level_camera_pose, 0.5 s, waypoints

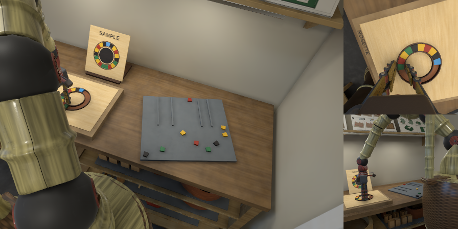R -396 828 714, 1 100 0, 48 -1 88, 32. Base. Camera 1768, 9 76 64, 99 -11 0
R401707428501600500548499588032 B500500500

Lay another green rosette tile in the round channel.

R445704411500600500584500555032
